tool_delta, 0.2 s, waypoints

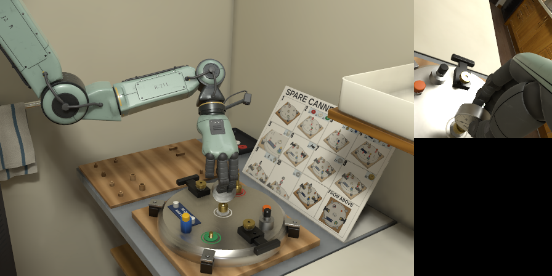R 53 555 970, 1 100 0, 16 -1 -99, 15, tips 20 36 149, 31 70 150, 9 69 150, -13 52 68. Base. Camera 696, 1 41 91, 100 -3 0

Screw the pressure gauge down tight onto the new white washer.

R500500499501499499487t500501499m500500499r500500500 B500500500
